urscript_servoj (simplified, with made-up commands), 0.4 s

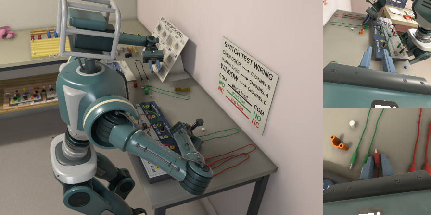R joints 70 52 -97 128 29 -59 -114, 437 -116 836, 58 28 -76, 45 -89 1, 21. L joints 97 76 -109 81 162 -91 77, 401 332 997, -17 -92 -35, -98 18 0, 27. Torso joints 352. Base. Camera -98 -1016 1750, 31 76 -57, 93 -35 3
right: servoj([1.2242, 0.9030, -1.6988, 2.2371, 0.5053, -1.0344, -1.9941])
right: rq_move(205)
left: servoj([1.6896, 1.3317, -1.9043, 1.4179, 2.8282, -1.5917, 1.3359])
left: rq_move(193)
set_torso([0.352])
set_base([0.000, 0.000, 0.0000])

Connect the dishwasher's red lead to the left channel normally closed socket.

right: servoj([1.2239, 0.9026, -1.6996, 2.2317, 0.5138, -1.0289, -1.9967])
right: rq_move(254)
left: servoj([1.6898, 1.3308, -1.9041, 1.4170, 2.8285, -1.5921, 1.3368])
set_base([0.000, 0.000, 0.0001])
